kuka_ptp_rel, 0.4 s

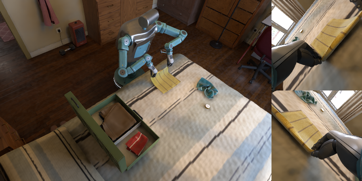R joints 58 34 -51 134 29 -104 58, 484 -125 87, -5 0 -100, 99 13 -5, 0, tips 15 34 125, 24 49 125, 5 48 126. L joints 91 46 -86 134 42 -83 76, 486 125 87, -6 1 -100, -97 22 6, 0, tips 14 -40 125, 21 -51 126, 4 -42 123. Torso joints 115. Base. Camera 1229 -1147 1409, -42 45 -79, 66 75 7

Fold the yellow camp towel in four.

R: PTP_REL {A1 5.05, A2 -2.39, A3 2.96, A4 -6.58, A5 5.34, A6 -0.62, A7 -3.84}
L: PTP_REL {A1 3.32, A2 -2.51, A3 3.16, A4 -7.38, A5 7.15, A6 0.35, A7 -5.08}
